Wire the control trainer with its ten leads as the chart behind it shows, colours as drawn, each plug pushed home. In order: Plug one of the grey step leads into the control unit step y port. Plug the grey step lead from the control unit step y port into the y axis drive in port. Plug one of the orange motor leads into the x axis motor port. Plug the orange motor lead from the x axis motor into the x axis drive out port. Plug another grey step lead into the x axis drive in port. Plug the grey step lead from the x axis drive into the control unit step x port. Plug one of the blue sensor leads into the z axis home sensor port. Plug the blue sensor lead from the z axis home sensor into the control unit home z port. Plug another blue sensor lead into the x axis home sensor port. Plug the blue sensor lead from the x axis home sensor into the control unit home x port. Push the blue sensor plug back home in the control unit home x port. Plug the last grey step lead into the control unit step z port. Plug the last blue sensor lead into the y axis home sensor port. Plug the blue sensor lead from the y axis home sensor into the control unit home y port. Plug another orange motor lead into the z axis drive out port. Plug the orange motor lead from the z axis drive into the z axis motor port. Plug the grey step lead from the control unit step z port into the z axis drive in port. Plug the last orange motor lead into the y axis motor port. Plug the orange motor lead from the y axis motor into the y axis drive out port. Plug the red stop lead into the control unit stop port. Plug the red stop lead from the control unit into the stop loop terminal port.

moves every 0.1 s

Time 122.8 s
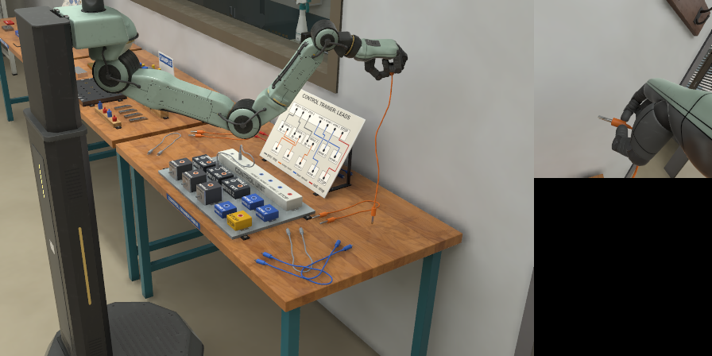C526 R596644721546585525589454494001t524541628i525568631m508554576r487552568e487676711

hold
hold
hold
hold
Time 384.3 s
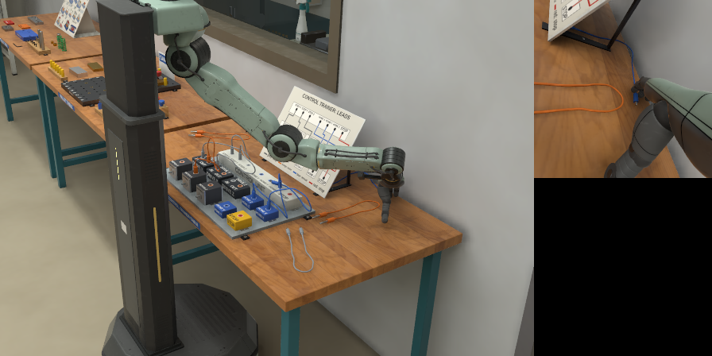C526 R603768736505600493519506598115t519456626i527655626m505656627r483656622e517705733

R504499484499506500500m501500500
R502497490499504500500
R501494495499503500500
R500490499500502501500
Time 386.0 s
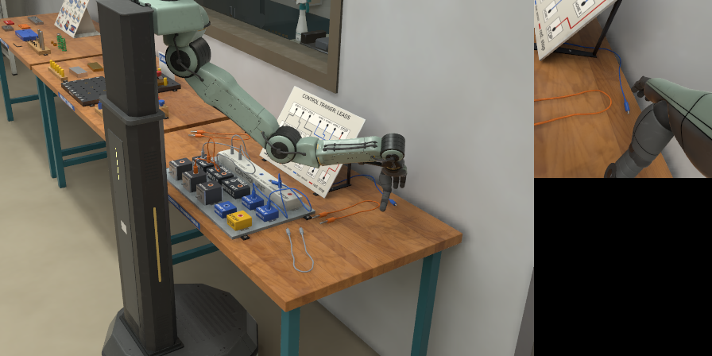C526 R602755732501600493530507595115t519456626i527655626m506656627r483656622e517705732

Rt500506507i497493509m499476508r500490506
Rt503514514i495484516m500432503r499447513
Rt501523517i494476517m501411481r501406488
Rt501523514i495477513m503430458r503412454
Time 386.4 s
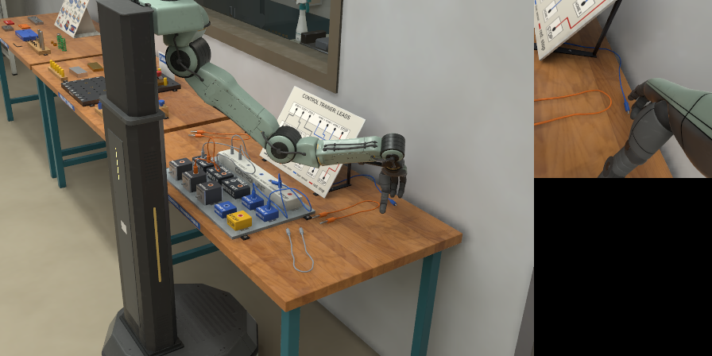C526 R602755732501600493530507595110t521474642i522635644m507572621r483576624e517705732

Rt502516508m501467464
Rt499509504m501491483r502487470
Rm501497493
Rm500498495r501499495
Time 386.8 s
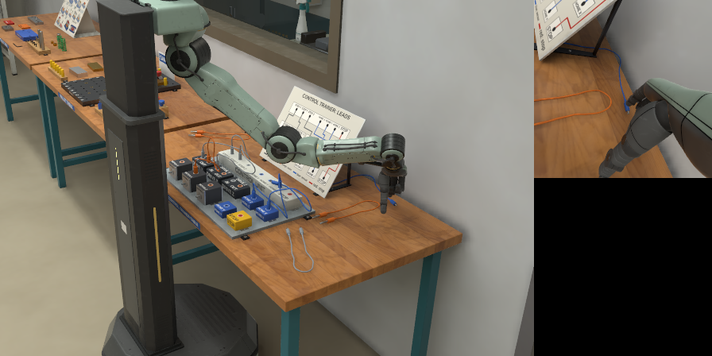C526 R602755732501600493530507595083t520487647i519626648m508553592r486548581e517705732

R500500500500501500500t499504501i500491502
R501500501501503499500t499507501i500488502m500500499r500500499
R503500503501507499500t500510501i500487501
R505500505502512499500t500510500i500489500
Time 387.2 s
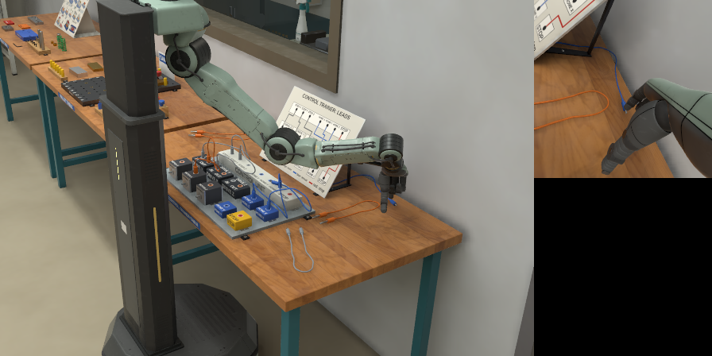C526 R604755733501600494538505592067t520495649i519611650m508553590r487548580e515707732

R506500507502515499500t500507500i500490500
R507500508502517498500t500505498i500490496
R507500508502517498500t500504499i500490491
R507500507502517498500t500507500i501490486
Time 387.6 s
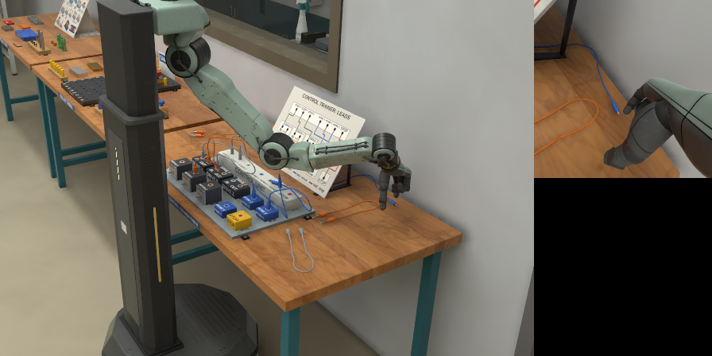C526 R607755736502600497560501580051t520504649i520596643m508553590r487548580e511712735

R507500506502515498500t500508499i502491485
R505500505502510498500t500509494i502491490
R503500503501506498500t501511487i502491496
R500500501500503499500t502511482i501491499
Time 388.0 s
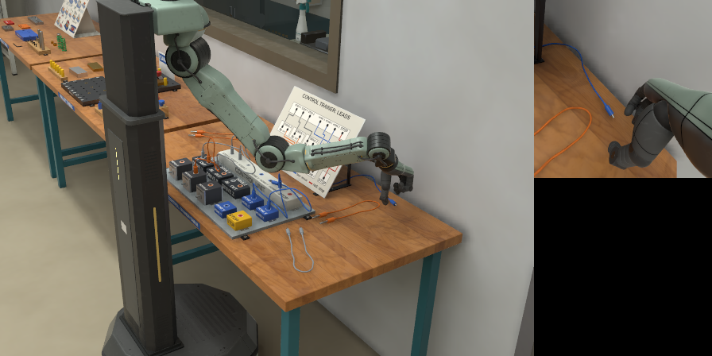C526 R609755738504600499571498570031t521518639i523584631m508553590r487548580e508716737

Rt502510486i501495500
R500500500t501510493i500497500
Rt500510498
hold
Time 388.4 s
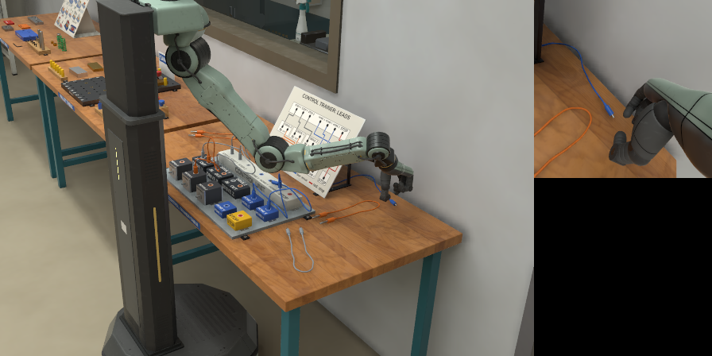C526 R608755738504600499571498570016t522531629i523580631m508553590r487548580e507716737

R500496500t500503500i500499500e501495500
R500490500t500501500e501489500
R500483500t500498499i500498499e500483500
R499478500t501501498i501496498m500500498r500500498e500480500
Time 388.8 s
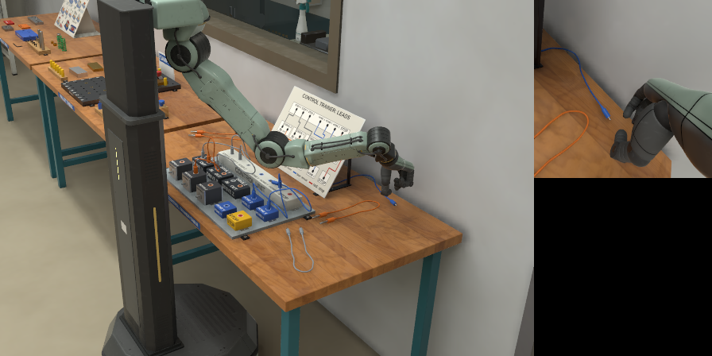C526 R609749738504600499571498570015t522532628i523579630m508553590r487548580e508712737

R500474500t501500500i500499500m500500499r500500499e501478499
R500475500t500502500i500499500m500500499r500500499e501478499
R500478500t500501501i500502501m500500501r500500501e501478500
R500479500e500478500
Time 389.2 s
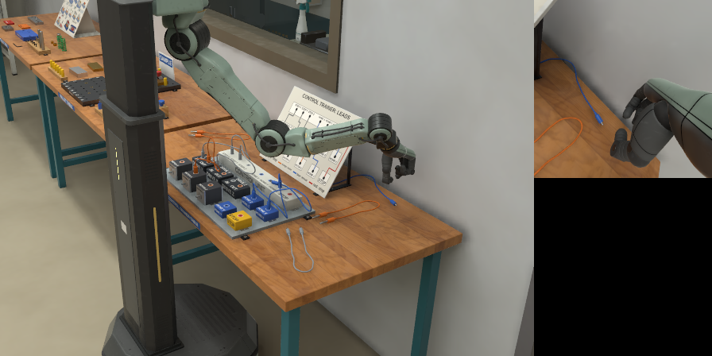C526 R609739738504600499571498570012t523534629i524578630m508553589r487548579e508702737

R500479500e500478500
R499478500e500478500
R499479500e500478500
R500477500e501478500
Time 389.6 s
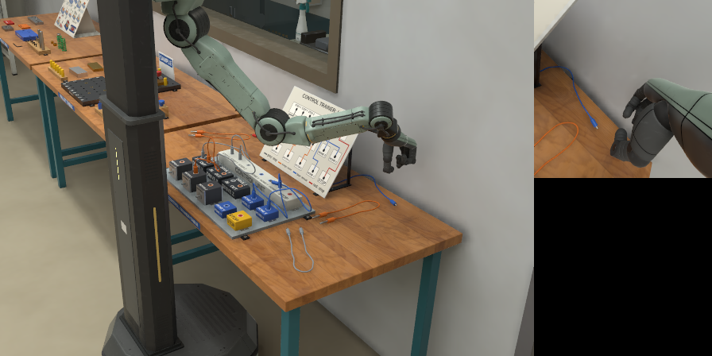C526 R608729738504600499571498570013t523534629i524579631m508553589r487548580e508692737

R500479500e501479500
R500480500e500479500
R500480500e500479500
R500481500e500479500
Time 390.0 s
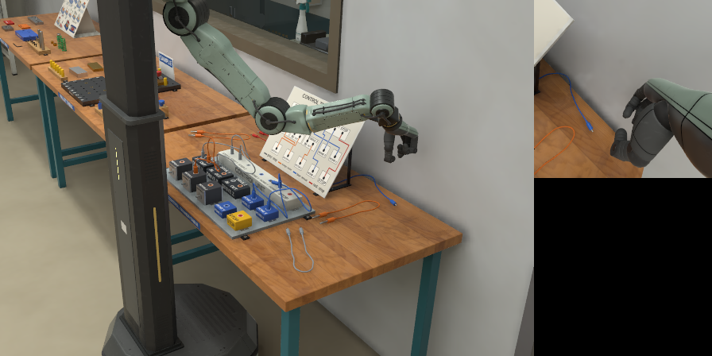C526 R609720738504600499571498570013t523534629i524579631m508553589r487548580e508683737

R500486501e499481500
R500493501e499489500
hold
hold
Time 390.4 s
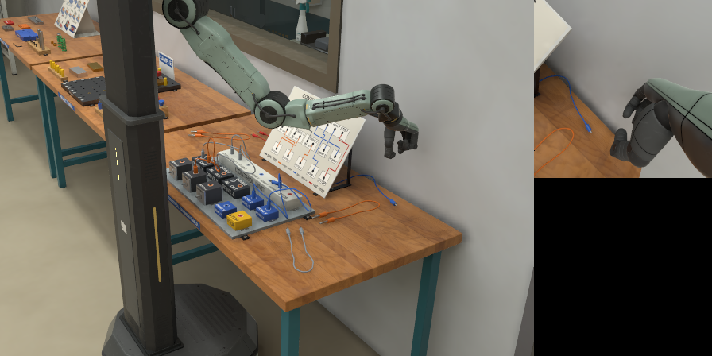C526 R608717738504600499571498570013t523534629i524579631m508553589r487548580e507678737

hold
hold
R500503500500502500500
R501509501501503500500
R502517503501506500500
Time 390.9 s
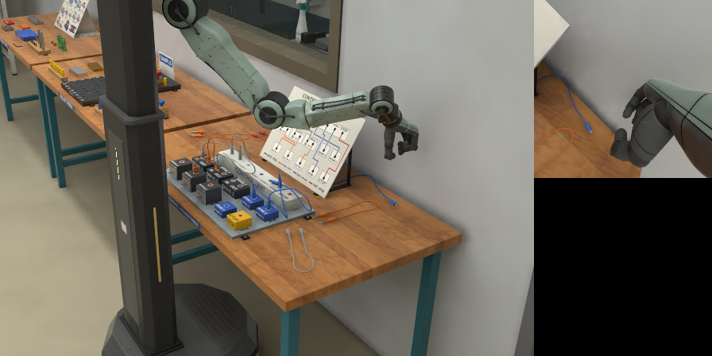C526 R609719738504600499573498569013t523534629i524579631m508553589r487548580e507679737

R503524504501509499500
R504531505501510499500
R505535505501512498500
R505536505502513498500
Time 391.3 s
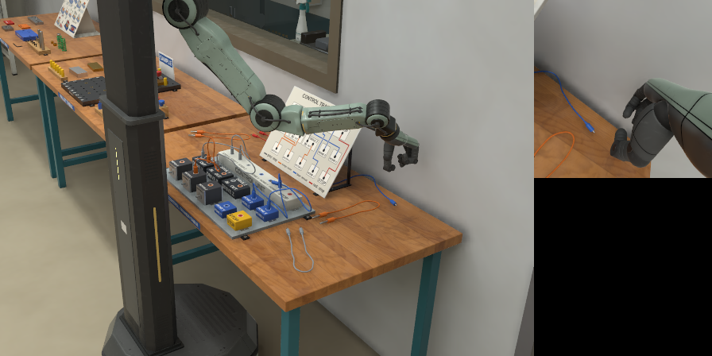C526 R611732740505600500582496556013t523534629i524579631m508553589r487548580e503682740

R504537506502513498500
R505536506501513498500
R504536506501513498500
R504532505501511498500
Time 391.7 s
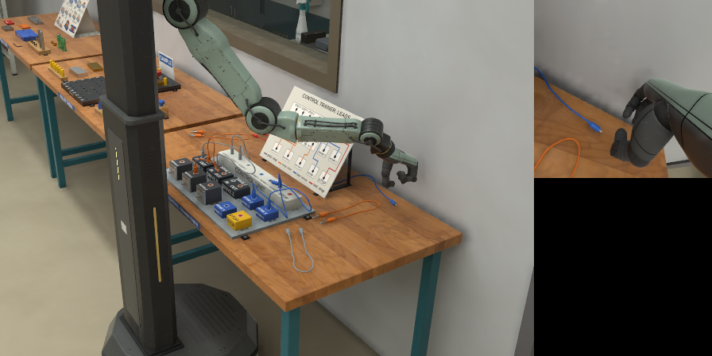C526 R613748743506600502592493539013t523534629i524579631m508553589r487548580e500685743

R504528504501510498500
R503519503501507499500
R501511502500504499500
R501505501
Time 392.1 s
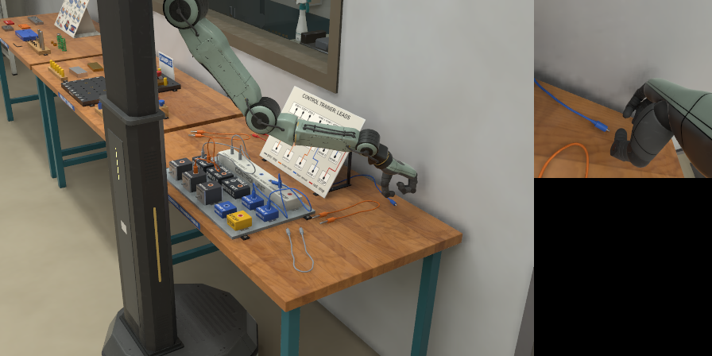C526 R614757744508600503595492529013t523534629i524579631m508553589r487548580e500686745

hold
hold
R500500500
hold
hold
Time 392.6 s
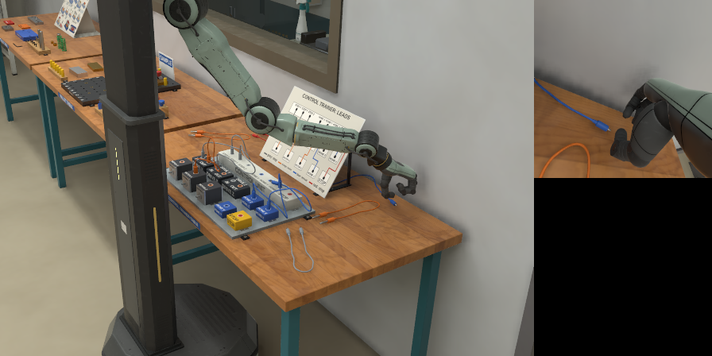C526 R614758744508600502595492529013t523534629i524579631m508553589r487548580e499686745

R499503503t500502500i500498500
R498506506500499500500
R497510510500498500500t500505498i500496498m500500498r500500498
R496513513500498500500t500501500i500499500m500500501r500501500
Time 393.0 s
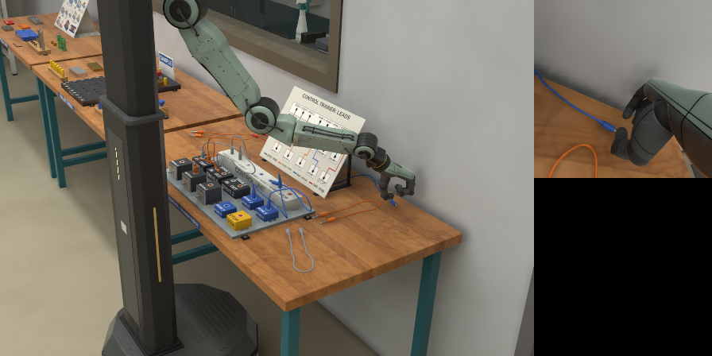C526 R613761747508600503595492530008t523537628i524576630m508553588r487548579e499686746

R496515514500498500500t500501499i500497499m500500499r500500499
R497514511500498499500t500498501i500500501m500500501r500500501
R498512506t500499500i500499500
R499511502500499500500t500500501i500501501
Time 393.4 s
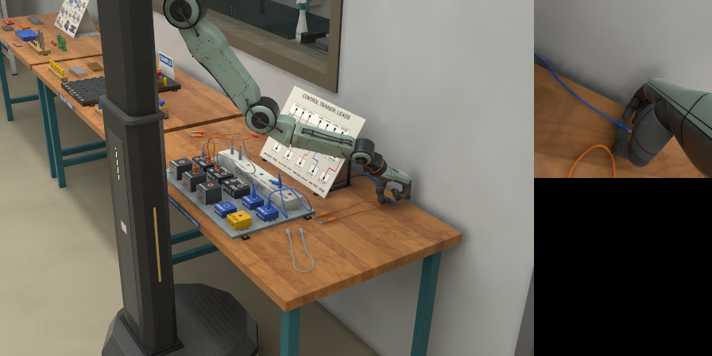C526 R612767751508600503594491533008t523536628i524575630m508552589r487549579e499686747

R500507501
R500505500
hold
hold
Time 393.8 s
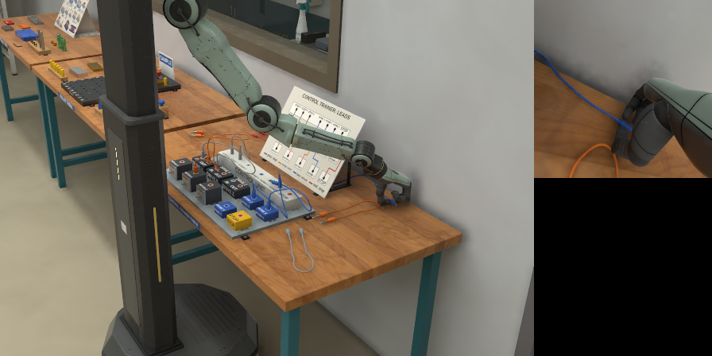C526 R612769751508600503594491533008t523537628i524576631m508552589r487549580e501685747

hold
Rt499501500i500498500
Rt499504500i500495500
Ri500495500
Ri501495500
Ri501495500
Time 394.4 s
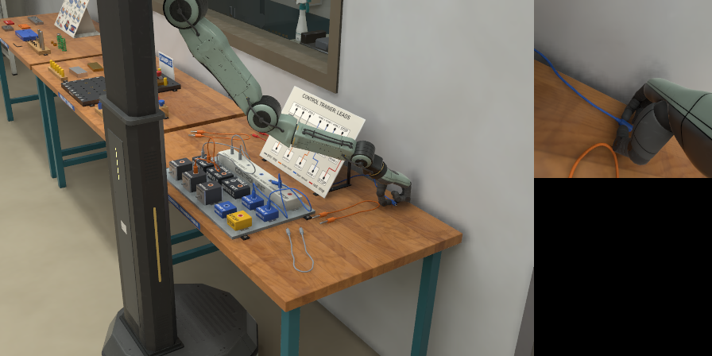C526 R612769751508600503594491533002t522541628i524571631m508552589r487549580e501685747

Rt501502501i501495500
Rt501499500i500499499
Rt501501499i500498498m500500497r500500498
Rm500500496r500500496
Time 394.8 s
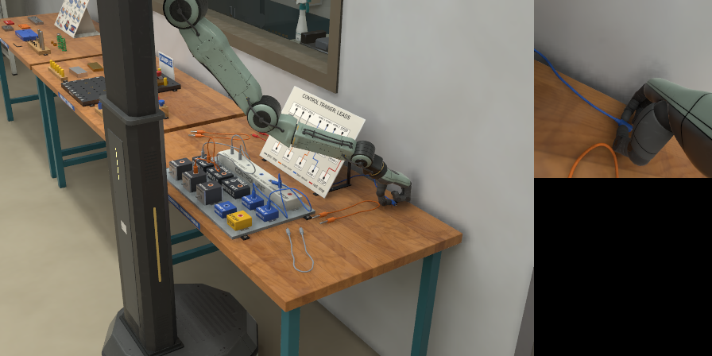C526 R612769751508600503594491533001t522541628i525569631m508553589r487549579e501685747

Rt500503499i500496498
Rm500500496r500500496
Rm500500496r500500497
Rm500500496r500500497
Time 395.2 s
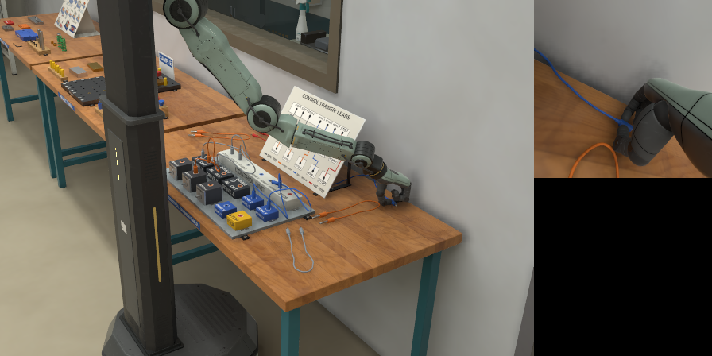C526 R612769751508600503594491533000t522541628i525568630m508553583r487549574e501685747

Rt501504499i501496499m500500496r500501497
R500499500t501508497i501493497
R500498500t502511496i502490495m500501497r500501497
R500495500m500501497
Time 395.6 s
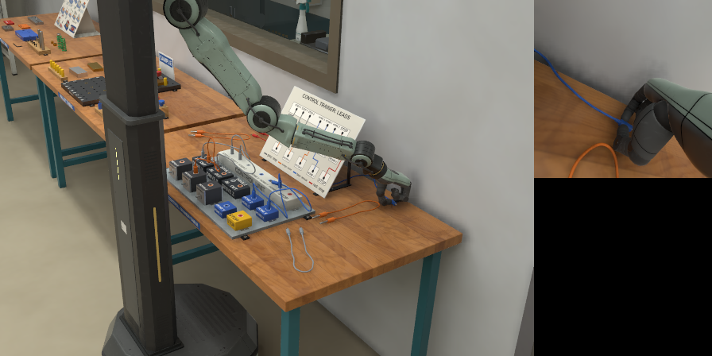C526 R612769751508600503594491533000t522542628i525567630m508553579r487550571e500686747

R500493500i502490495r500501498
R500491500m500500498r500501498
R500490501t501510495r500501498
R500490500r500501499
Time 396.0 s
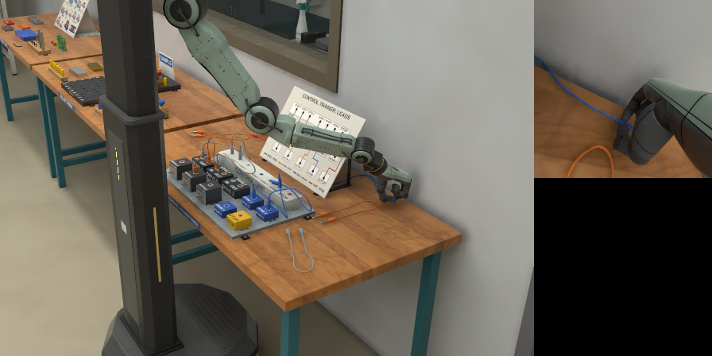C526 R612765751508600503594491533000t522542628i525567631m508554576r486551568e499687747

R500490500
R500492500
R500494500
R500497500
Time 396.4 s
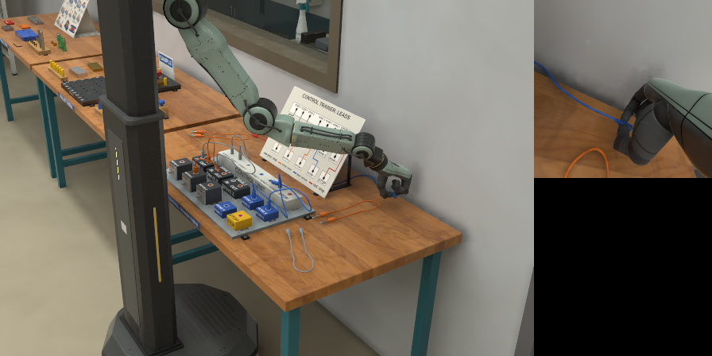C526 R612761751508600503594491533000t522543628i525567631m508554576r486552567e498687747

hold
hold
R500497500500500499500
R500493500500500498500
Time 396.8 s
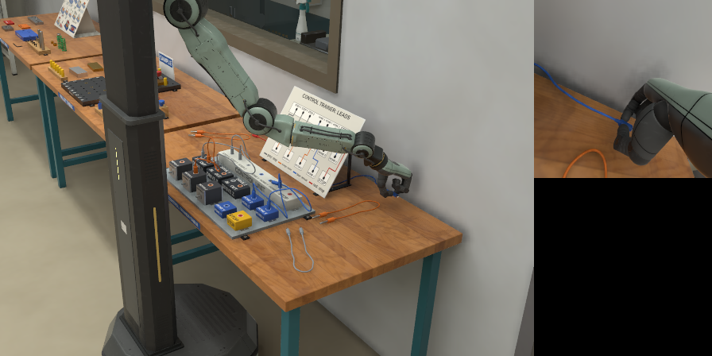C526 R612760751509600503594490533000t522543628i525567631m508554576r486552567e497688748

R500488498500500496500
R501482497499500495500
R503476495498499493500
R504471493497499492500
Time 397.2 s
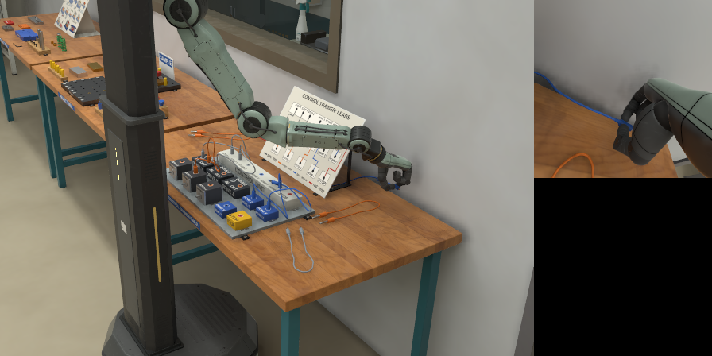C526 R613751749518598501592482534000t522543628i525567631m508554576r486552567e493691748

R506465490496498491500
R508462488495497491500
R511458484494497491500
R513456481493496492500
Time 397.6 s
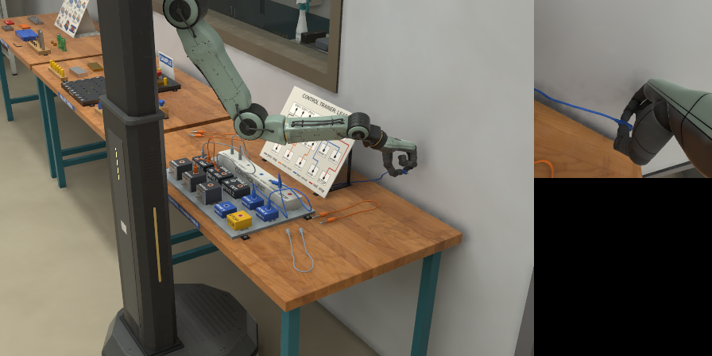C526 R618734743532595494588473540000t522543628i525567631m508554576r486552567e490692747

R515455479492495493500
R517456478492494494500
R518457478491493496500
R518456478490492496500
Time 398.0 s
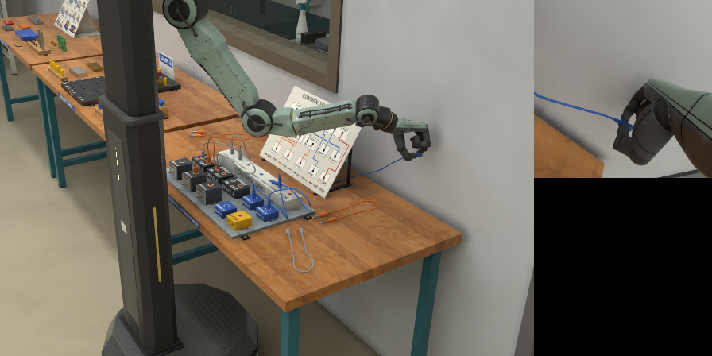C526 R626714733541590485581472552000t522543628i525567631m508554576r486552567e497687742

R518456480489492496500
R517455482489491496500
R515453486489490496500
R512453489488490496500
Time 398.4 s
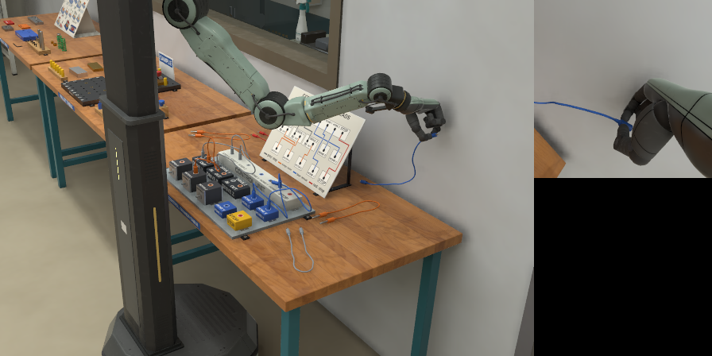C526 R634693725550584477570477567000t522543628i525567631m508554576r486552567e507679737

R510452492487490495500
R508451495488490494500
R505450498488490494500
R503450500488490493500
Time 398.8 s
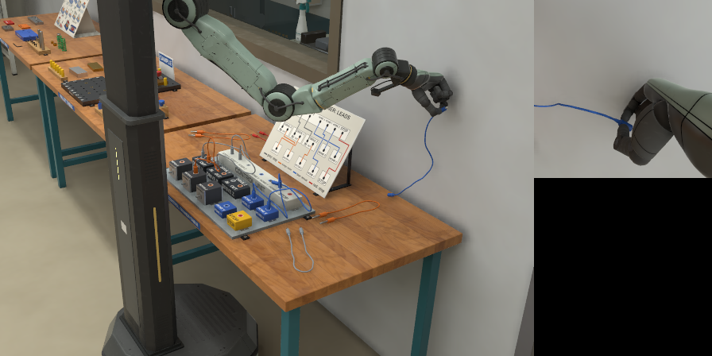C526 R637671723561573470557486581000t522543628i525567631m508554576r486552567e514671735

R501452502489491493500
R500456503490493493500
R500461504491494493500
R499467504493495495500
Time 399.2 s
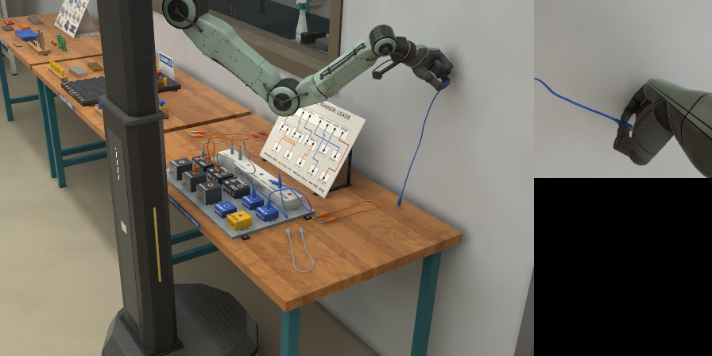C526 R638652724572561467546493588000t522543628i525567631m508554576r486552567e518667734

R499473503494496496500t503510496
R499479501496497496500
R500486501498498497500
R500491500499499499500
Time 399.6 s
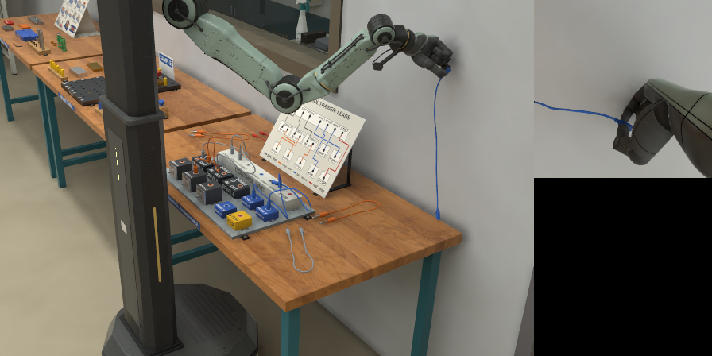C526 R637644725576556467542495590000t522542628i525567631m508554576r486552567e520664733

hold
R500499500499500499500
hold
R499499501500500500500
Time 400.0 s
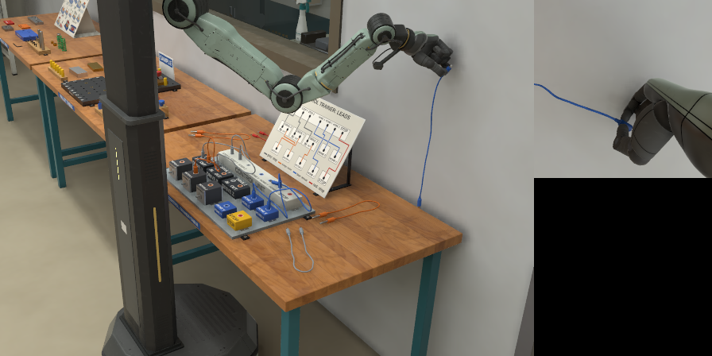C526 R638643725577555467542496591000t522542628i525567631m508554576r486552567e520664733

R499499500
hold
hold
hold
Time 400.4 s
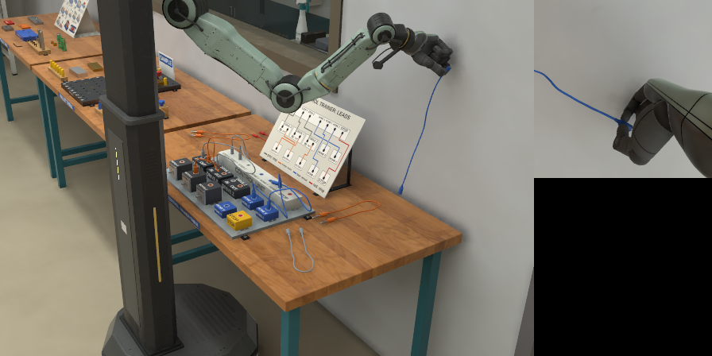C526 R637643725577555467542496591000t522542628i525567631m508554576r486552567e520664733

hold
hold
hold
hold
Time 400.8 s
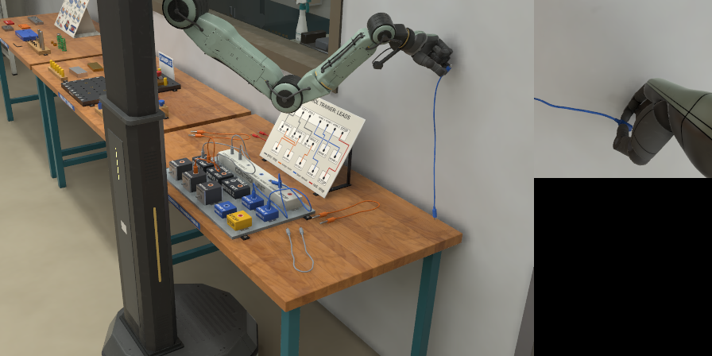C526 R637643725577555467542496591000t522542628i525567631m508554576r486552567e520664733

hold
hold
hold
hold
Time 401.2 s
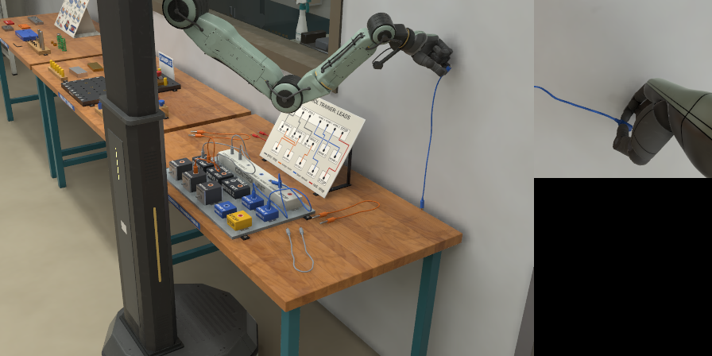C526 R637643725577555467542496591000t522542628i525567631m508554576r486552567e520664733

hold
hold
hold
hold
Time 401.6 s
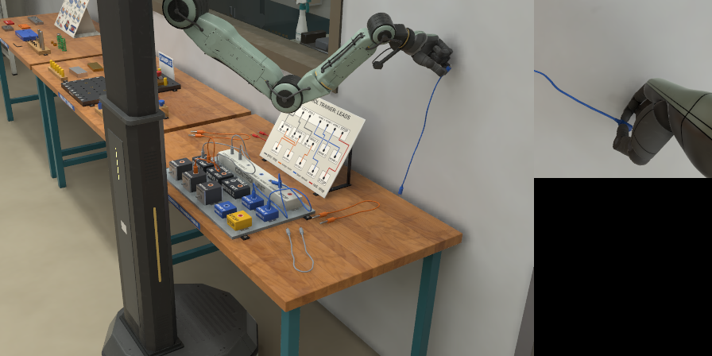C526 R637643725577555467542496591000t522542628i525567631m508554576r486552567e520664733

hold
hold
hold
hold
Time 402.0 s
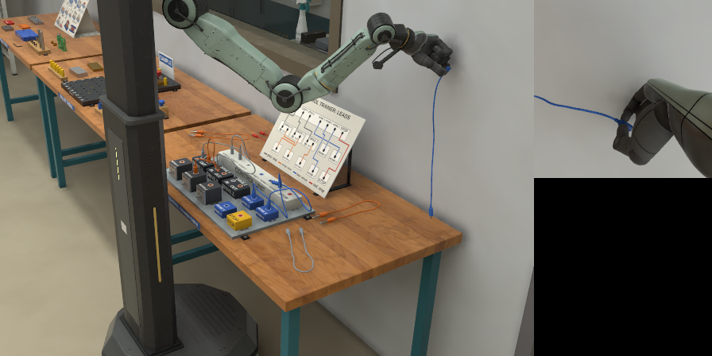C526 R637643725577555467542496591000t522542628i525567631m508554576r486552567e520664733

hold
hold
hold
hold
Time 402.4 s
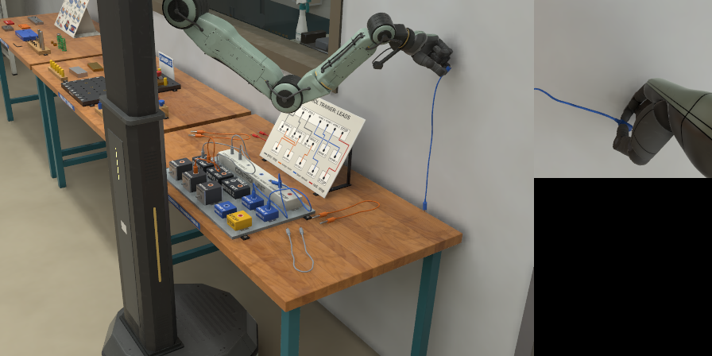C526 R637643725577555467542496591000t522542628i525567631m508554576r486552567e520664733

hold
hold
hold
hold
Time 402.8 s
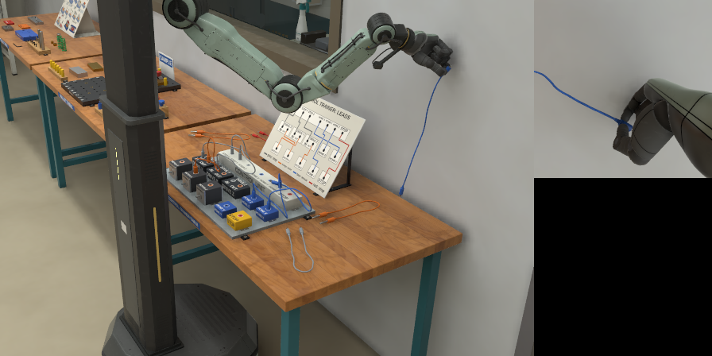C526 R637643725577555467542496591000t522542628i525567631m508554576r486552567e520664733

hold
hold
hold
hold
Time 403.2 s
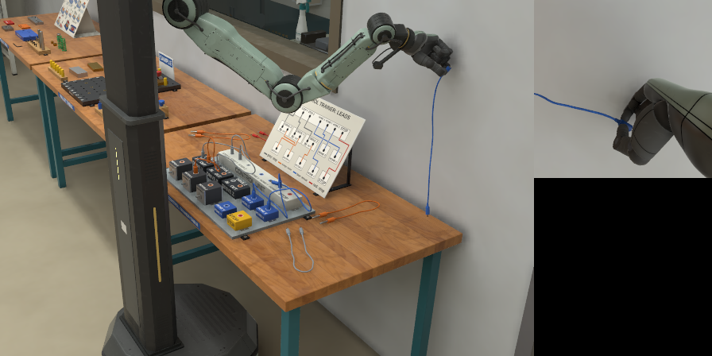C526 R637643725577555467542496591000t522542628i525567631m508554576r486552567e520664733

hold
hold
hold
hold
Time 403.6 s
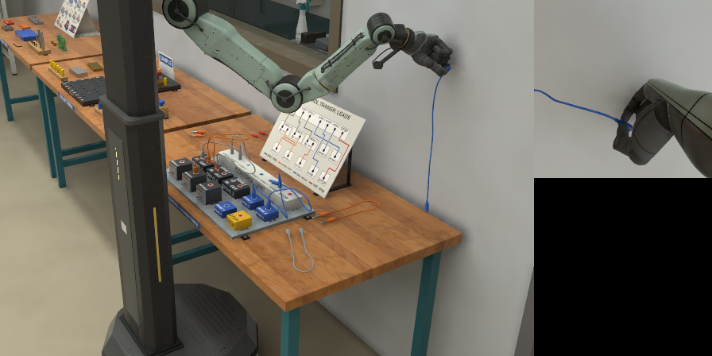C526 R637643725577555467542496591000t522542628i525567631m508554576r486552567e520664733

hold
hold
hold
hold
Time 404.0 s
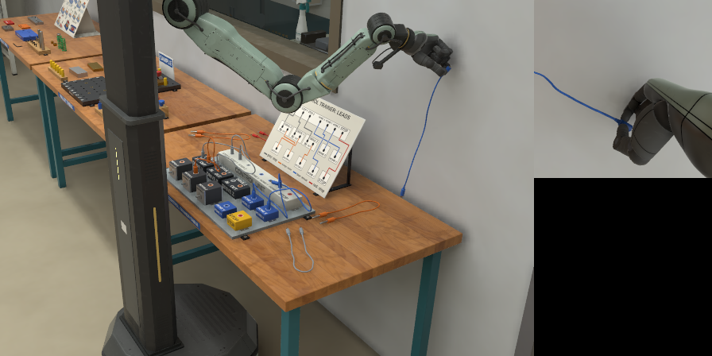C526 R637643725577555467542496591000t522542628i525567631m508554576r486552567e520664733

hold
hold
hold
hold
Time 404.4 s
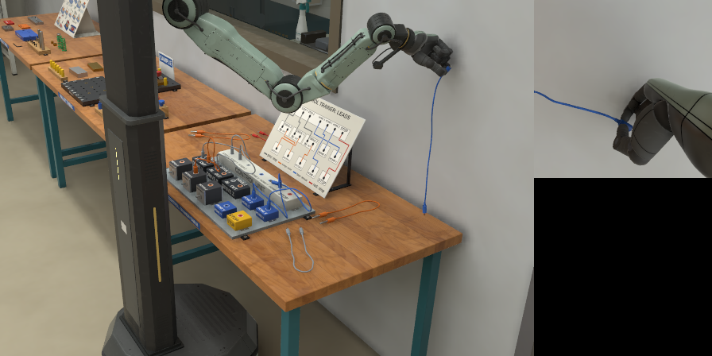C526 R637643725577555467542496591000t522542628i525567631m508554576r486552567e520664733

hold
hold
hold
hold
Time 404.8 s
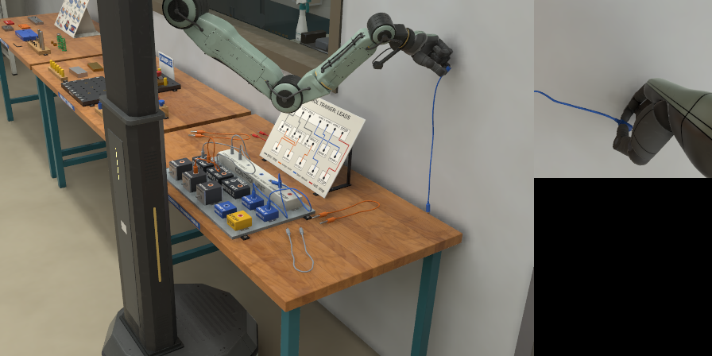C526 R637643725577555467542496591000t522542628i525567631m508554576r486552567e520664733

hold
hold
hold
hold
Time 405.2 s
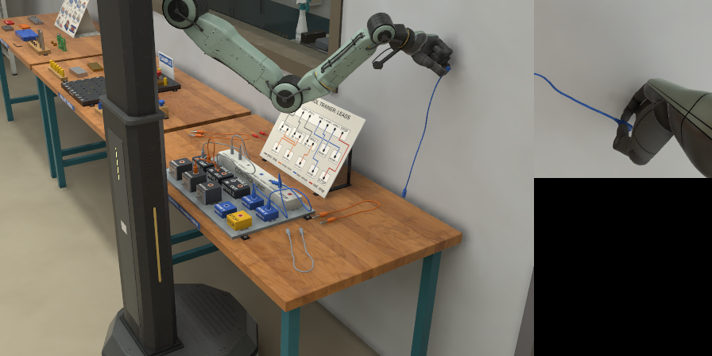C526 R637643725577555467542496591000t522542628i525567631m508554576r486552567e520664733

hold
hold
hold
hold
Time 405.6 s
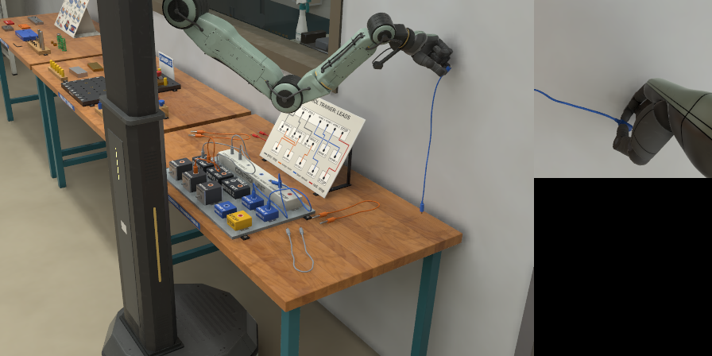C526 R637643725577555467542496591000t522542628i525567631m508554576r486552567e520664733

hold
hold
hold
hold
